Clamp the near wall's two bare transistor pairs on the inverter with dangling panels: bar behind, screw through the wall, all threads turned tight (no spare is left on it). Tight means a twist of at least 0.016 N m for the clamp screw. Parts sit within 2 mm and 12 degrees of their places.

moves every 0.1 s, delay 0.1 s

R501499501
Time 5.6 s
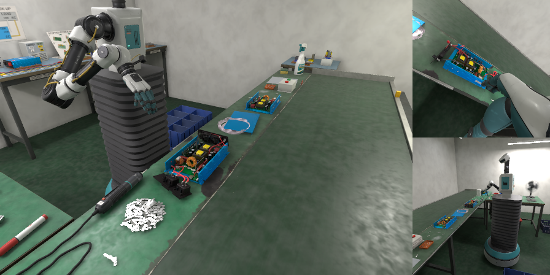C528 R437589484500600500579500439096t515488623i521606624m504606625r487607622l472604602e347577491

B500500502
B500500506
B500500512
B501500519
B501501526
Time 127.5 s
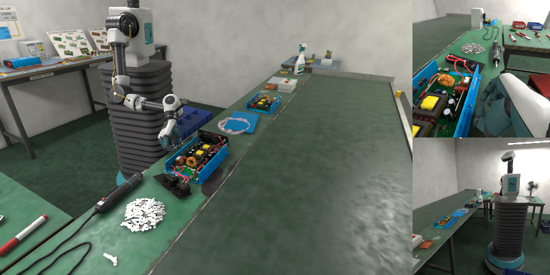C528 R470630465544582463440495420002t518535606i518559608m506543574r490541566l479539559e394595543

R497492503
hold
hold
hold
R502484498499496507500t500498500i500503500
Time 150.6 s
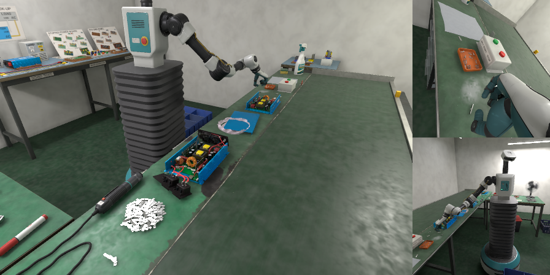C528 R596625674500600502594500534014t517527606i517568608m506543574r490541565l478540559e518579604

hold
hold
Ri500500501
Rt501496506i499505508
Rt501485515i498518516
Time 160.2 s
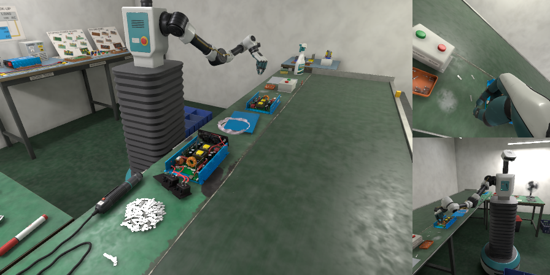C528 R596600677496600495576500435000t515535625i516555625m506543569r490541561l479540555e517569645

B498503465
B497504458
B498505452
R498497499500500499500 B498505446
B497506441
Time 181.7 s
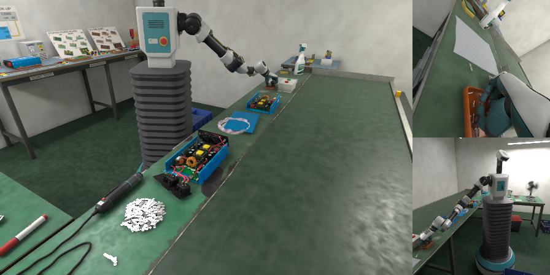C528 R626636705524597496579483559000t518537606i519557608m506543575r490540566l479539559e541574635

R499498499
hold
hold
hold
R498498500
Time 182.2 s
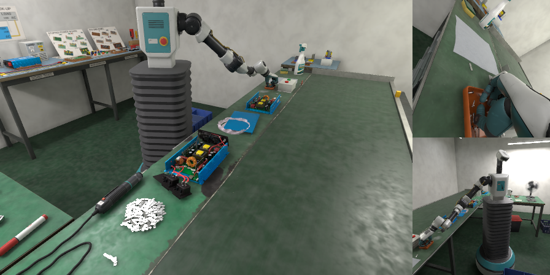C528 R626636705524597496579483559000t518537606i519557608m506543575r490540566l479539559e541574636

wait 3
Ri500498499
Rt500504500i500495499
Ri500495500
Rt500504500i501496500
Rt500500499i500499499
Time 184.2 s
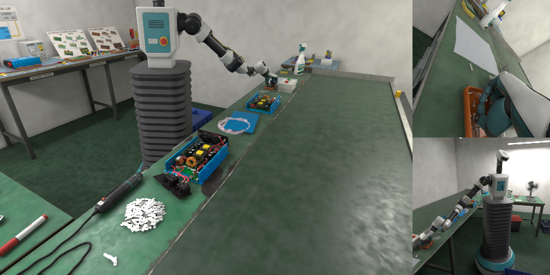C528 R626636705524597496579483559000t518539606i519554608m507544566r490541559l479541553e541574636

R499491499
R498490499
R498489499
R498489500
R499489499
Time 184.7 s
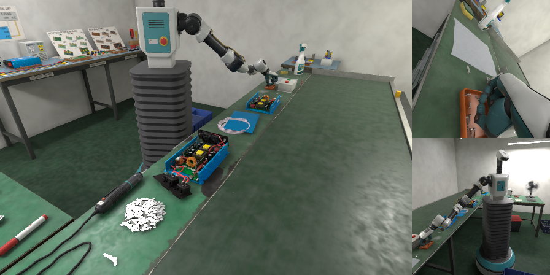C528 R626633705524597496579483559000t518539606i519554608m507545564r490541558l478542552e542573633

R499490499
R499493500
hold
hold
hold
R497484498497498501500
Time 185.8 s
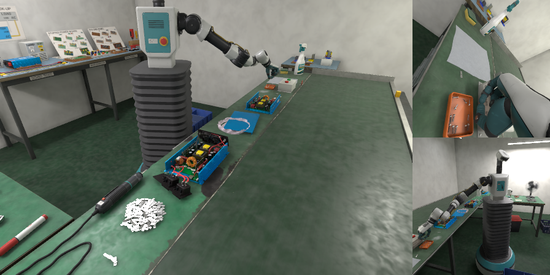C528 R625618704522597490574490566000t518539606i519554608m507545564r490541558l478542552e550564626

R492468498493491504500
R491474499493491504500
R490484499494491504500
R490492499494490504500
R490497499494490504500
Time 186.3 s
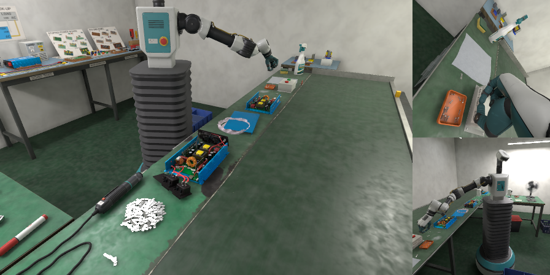C528 R621605704518597481564503577000t518539606i519554608m507545564r490541558l478542552e557550623

R489498500495489504500
R489498500495489504500
R489498500495488504500
R488498500495488504500
R487498500495488504500
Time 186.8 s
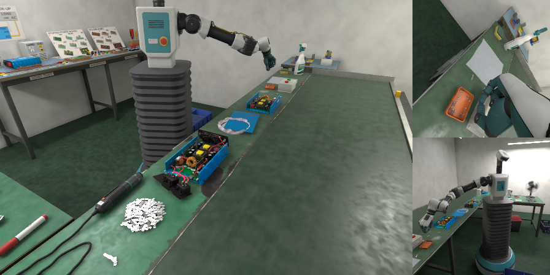C528 R616605704516596475547515587000t518539606i519554608m507545564r490541558l478542552e558548624

R487497500496488504500
R487498501496487504500
R486498501497486504500
R486498501497486504500
R486497501497486504500
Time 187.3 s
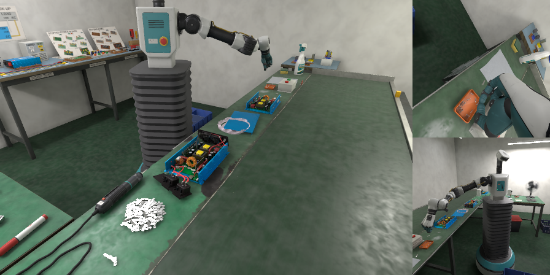C528 R610605704516595472526524594000t518539606i519554608m507545564r490541558l478542552e558547625

R485498501497486504500
R485499501498485504500
R485498501499485504500
R485497502499485504500
R484497502499484504500
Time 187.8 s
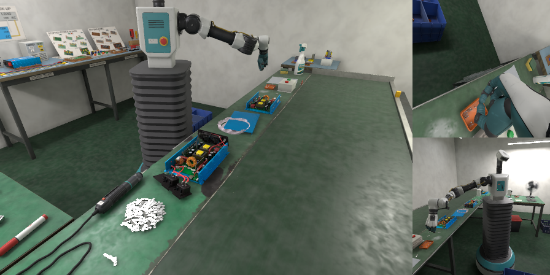C528 R603605705517594472499529596000t518539606i519554608m507545564r490541558l478542552e558547626

R484498501499484504500
R484498501500484503500
R484498502500484503500t501503499i501495497r500501499
R484498502501483504500
R483498502501483504500
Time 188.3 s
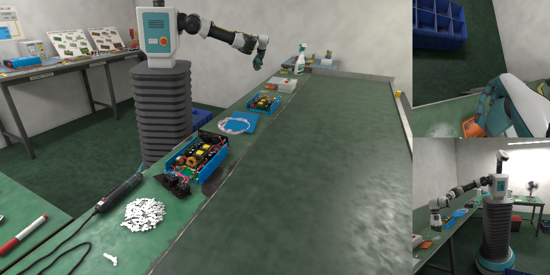C528 R596605707519595476471529591000t518539606i520554608m507545564r490542558l478542552e558547627

R483498501502483504500
R483498501502483504500
R484498501502483503500
R483498502503482503500
R482498501503482503500
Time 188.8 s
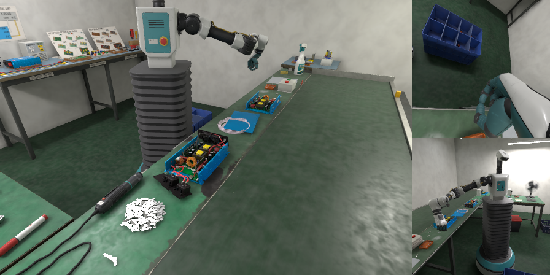C528 R588605708519597484443524579000t518538607i520554608m507545564r490542557l478542552e558548628

R482498501504482504500
R482498501504482504500
R482498501505482504500
R482498501505482504500
R482498500505482504500
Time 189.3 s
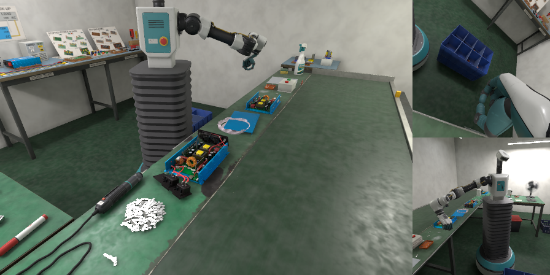C528 R580605710516599497420515558000t518538607i520554608m507545564r490542557l478542552e558549629

R482498500506482504500
R482500500506482503500
R483502500506483503500
R488502500504489503500
hold
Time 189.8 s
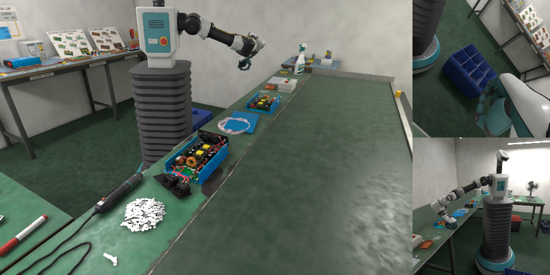C528 R571606711509599511405505531000t518538607i520554608m507545564r490542557l478542552e557551630

hold
hold
B500500499
B500501495
B499501488
B498502482
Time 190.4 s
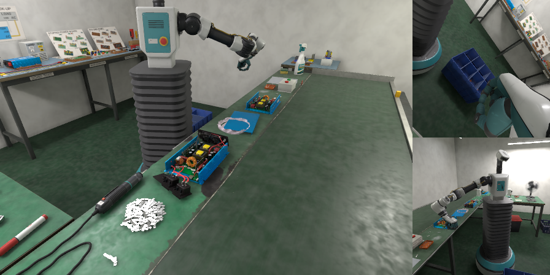C528 R571606710507599512404503529000t518538607i520554608m507545564r490542557l478542552e556552630

B498503476
B497503470
B497503464
B497504459
B496505454
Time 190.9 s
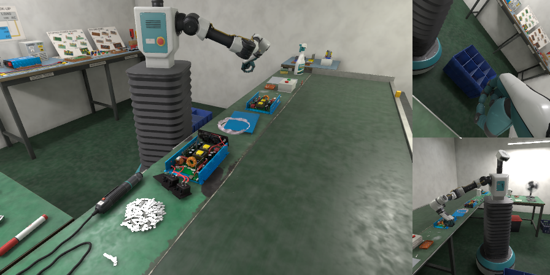C528 R577606695508599511408503538000t518538607i520554608m507545564r490542557l478542552e555551616

B495506449
B495506444
B495507440
B495507435
R498498500 B494508432
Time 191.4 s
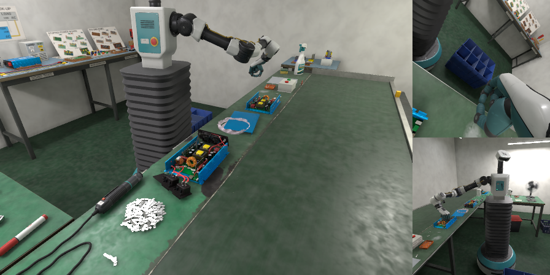C528 R586606662510599510417503556000t518538607i520554608m507545564r490542557l478542552e549551590

B494508428
B494508425
B494508423
B493509419
B493509419
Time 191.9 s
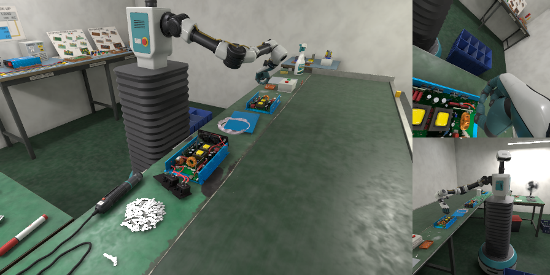C528 R588606616512599506436503577000t518538607i520554608m507545564r490542557l478542552e531551557

B493509418
B493510417
B493510415
B493509416
B493509417
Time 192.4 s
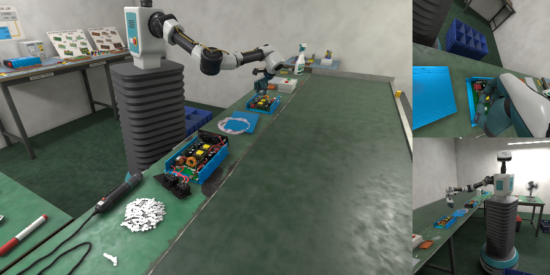C528 R573606565514599502463503593000t518538607i520553608m507545564r490542557l478542552e501551526

B493509417
B494509418
B494509420
B493509424
B493508426
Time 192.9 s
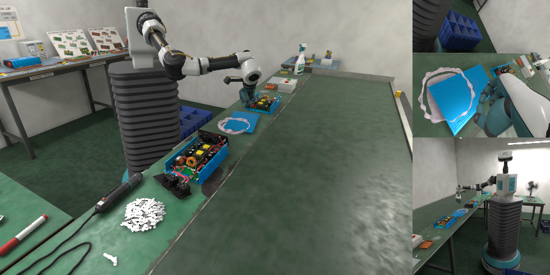C528 R544606521514599498494503600000t518538607i520553608m507545564r490542557l478542552e464551507

B494508428
B495508431
R499498501499500500500 B495507436
B495506441
B495506444
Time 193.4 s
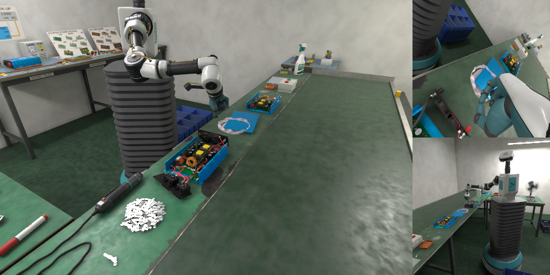C528 R509606493513599494521503598000t518538607i520553608m507545564r490542557l478542552e428551501

B496506450
R500498502 B496505455
B497504460
B497504465
R500499501 B497503471
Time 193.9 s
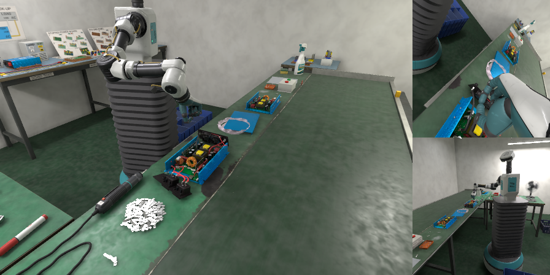C528 R481606479511599491539504592000t518538607i520553608m507545564r490542557l478542552e403551502

B498502477
B499502483
B499501489
Rt501504498i500497498
hold
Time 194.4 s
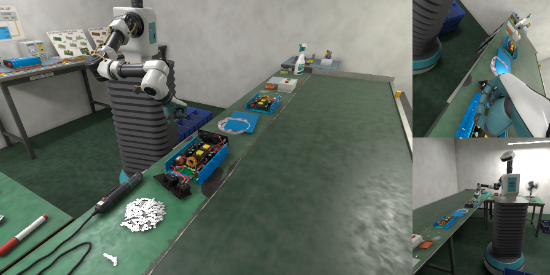C528 R468606475511599490546504589000t518538607i520553608m507545564r490542557l478542552e392551504

hold
R499514501
R499530502
R498540502
R499540501
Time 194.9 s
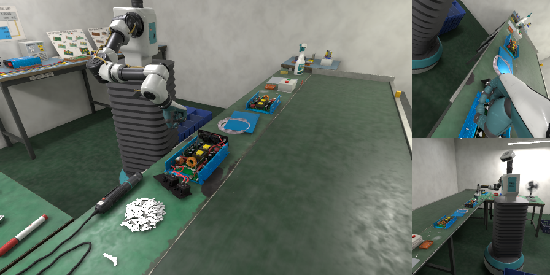C528 R468612475510599490546504589000t518538607i519553608m507545564r490542557l478542552e393555506

R499540501500499500500
R499537501
R499526501
R499515501
R499507501
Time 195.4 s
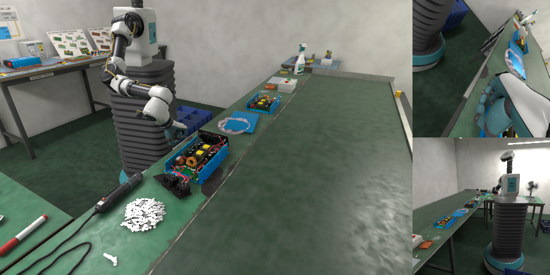C528 R468631475511599491545503589000t518538607i519553608m507545564r490542557l478542552e401566512

R499506501
R500506501
R500506501
R499504502
R499500502
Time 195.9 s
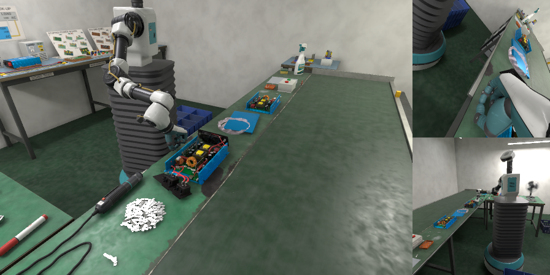C528 R468636475511599491545503589000t518538607i519553608m507545564r490542557l478542552e404568514

hold
hold
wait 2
R499499501
R499500501
hold
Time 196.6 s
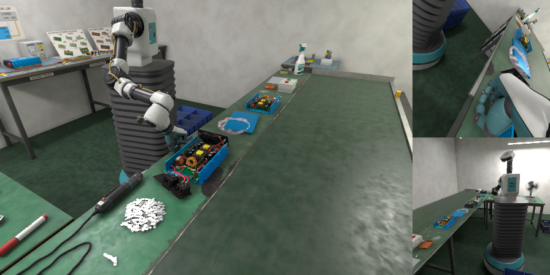C528 R468637475510599491546504589000t518538607i519553608m507545564r490542557l478542552e403569514

R500500501
R499500501499500499500
hold
R499498502500500500500
hold
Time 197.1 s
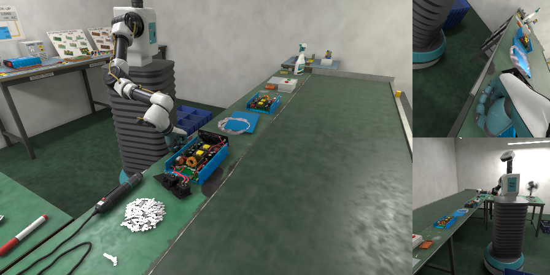C528 R468637475511599490546504589000t518538607i519553608m507545564r490542557l478542552e403569514

hold
R499498501
hold
hold
Rt500504497
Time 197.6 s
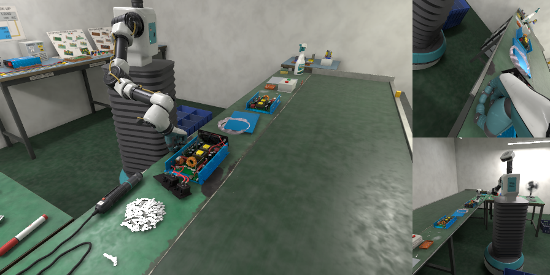C528 R468637475511599491546503589000t518538607i519553608m507545564r490542557l478542552e404569514

Rt500502499i500499499
Rt500499500i500501500
Rt500497500i500502500
Rt500496500i500504500
Rm500500501r500500501l500500501
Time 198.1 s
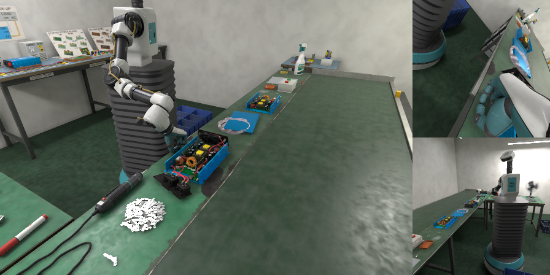C528 R467637475511599491546503589000t518537607i519555608m507545564r490542557l478542552e404569514

Rt500499500i499503500m500499505r500499504
Rm500500506l501497503
Rm500500506r500500504l500499503
R499496501m500500505r500501503
R499495501t499500500r500500502l500500502
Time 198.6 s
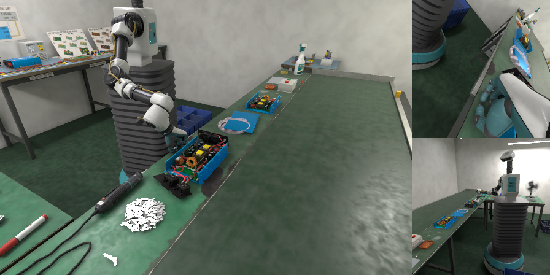C528 R468637475511599491546503589002t518535607i518559608m507544571r490541562l478540556e404569514

R499493502r500500502
R499493502m500500501l500500502
R499492501499505500500r500500502l501500502
R500492501499512500500r500499501
R499491501500517500500r500499501
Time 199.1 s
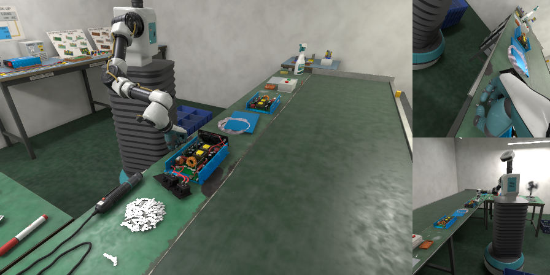C528 R467635475510599489549504587002t517535607i518559608m507544574r490541565l478540558e401568513

R499490502500519499500l500499501
R499490502500519499500
R500490502500519499500
R500491501500519500500
R500491501500519500500
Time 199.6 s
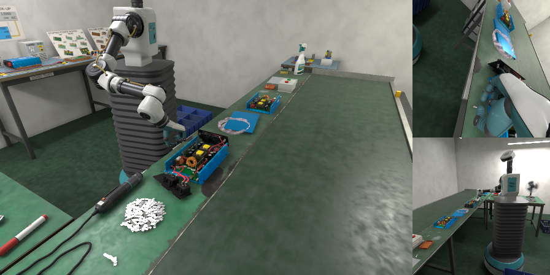C528 R467631475507599487575504566002t517535607i518559608m507544574r490541566l478539560e388562510

R500491502500519500500
R500490502500518499500
R500490501500518499500
R500491501500519500500
R500492501500519500500
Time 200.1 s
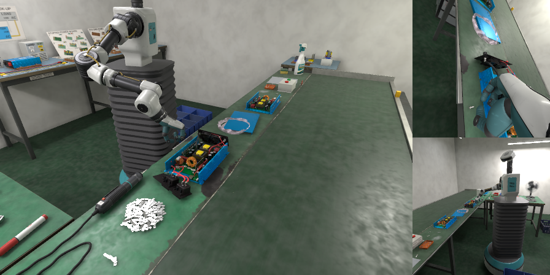C528 R467627475502599485592503539002t517535607i518559608m507544574r490541566l478539560e379552506

R500494502500519500500
R500496502500519500500
R500498502500519500500
R500498501500519499500
R500499502500519499500
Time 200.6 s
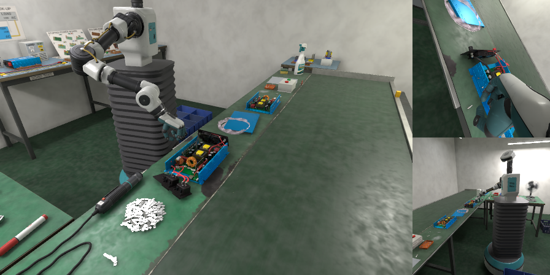C528 R467626475497599486600504507002t517535607i518559608m507544574r490541566l478539560e375546505

R500498501501519499500
R500498501503519499500
R500498500504519499500
R500498500505519498500
R500498500504514498500
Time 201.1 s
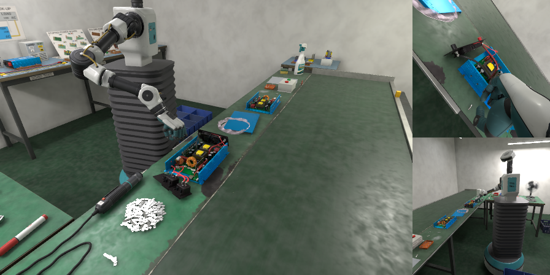C528 R467626475495600491597502474002t517535607i518559608m507544574r490541566l478539560e373550508

R499499501502507499500
hold
R500498501
hold
R500498501500502500500
R500498500502508499500
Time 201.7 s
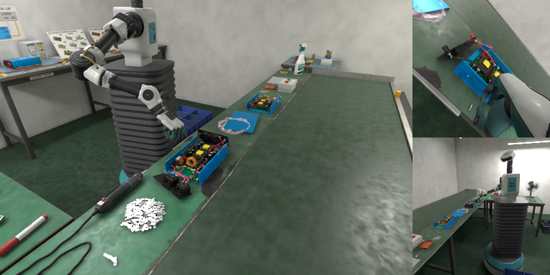C528 R467626475496600495594502465002t517535607i518559608m507544574r490541566l478539560e373552508

R500498500505514497500
R500499500505518496500
R499499500505518496500
R499498501504519496500
R499498501504519496500
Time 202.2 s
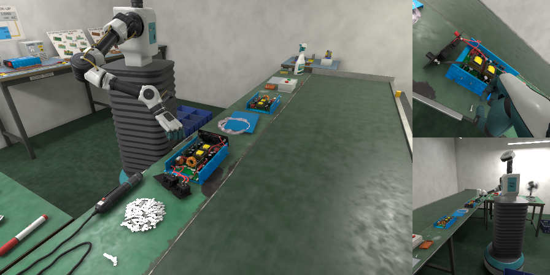C528 R467626475501600503582501442002t517535607i518559608m507544574r490541566l478539560e372554510

R499499501504519495500
R499499501503518495500
R499498501503518495500
R499498501503518495500
R499498500502519495500
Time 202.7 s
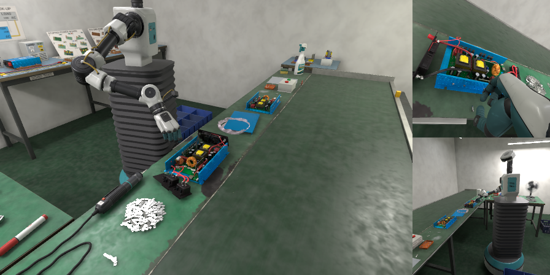C528 R467625475511599507559499419002t517535607i518559608m507544574r490541566l478539560e371558512

R499499501502519494500
R499499502502519494500
R498499502501519494500
R499499502501519494500
R499499501500518494500
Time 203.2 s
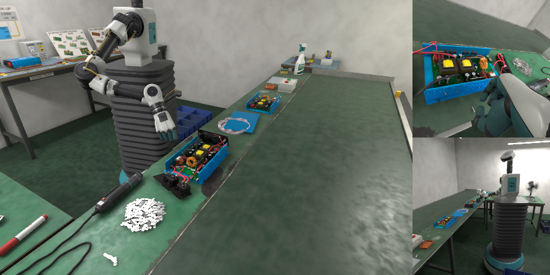C528 R467625475524597505529498404002t517535607i518559608m507544574r490541566l478539560e370565517

R499499501500518494500
R499499502500519495500
R500499502499519495500
R499500502499519494500
R499502502498518494500
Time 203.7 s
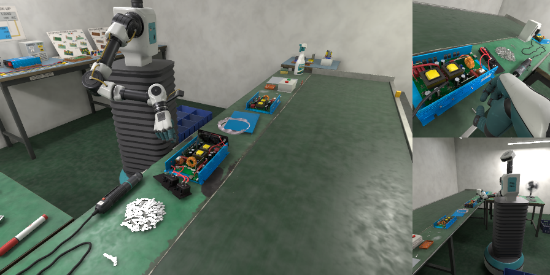C528 R467625475534594495497496400002t517535607i518559608m507544574r490541566l478539560e373576525

R500503502498518494500
R500504503498519495500
R500504502497519495500
R500504503497519495500
R500505503496519495500
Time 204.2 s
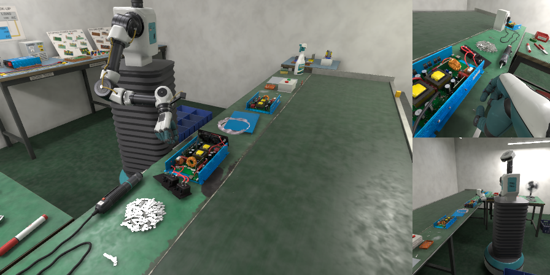C528 R466628475539590480464495407002t517535607i518559608m507544574r490541566l478539560e380587536

R500505503496519495500
R500505502496518496500
R500504502496518496500
R501503502496517496500
R501502502497511498500
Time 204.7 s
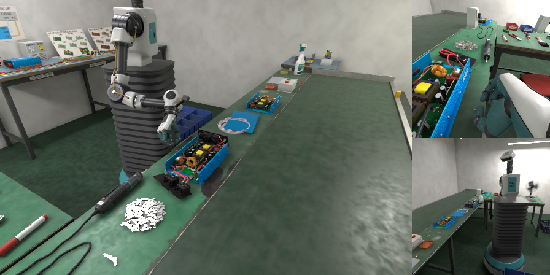C528 R466630475537585462436494423002t517535607i518559608m507544574r490541566l478539560e391594546

hold
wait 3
R500498501
hold
hold
R500506500499498499500
